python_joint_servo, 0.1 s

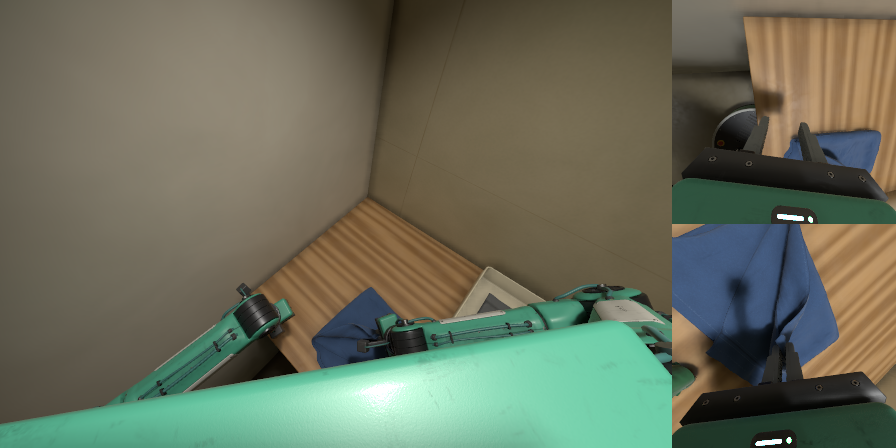R joints 28 49 -95 123 4 -69 -8, 311 -174 92, 36 8 -93, 92 17 37, 7. L joints 9 31 -54 119 14 -88 84, 379 115 134, 24 -5 -97, 39 -91 15, 44. Torso joints 892. Base. Head -9 52. Camera 128 -12 877, 61 -9 -79, -15 -99 0
right.servo_j([0.493, 0.856, -1.653, 2.140, 0.061, -1.197, -0.131])
right.gripper.move(0.007)
left.servo_j([0.149, 0.541, -0.945, 2.081, 0.249, -1.527, 1.461])
left.gripper.move(0.044)
torso.move(0.892)
base.move(0.000, 0.000, 0.000)
head.move(-0.151, 0.902)

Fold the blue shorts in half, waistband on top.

right.servo_j([0.458, 0.882, -1.693, 2.130, -0.096, -1.115, -0.150])
head.move(-0.149, 0.905)
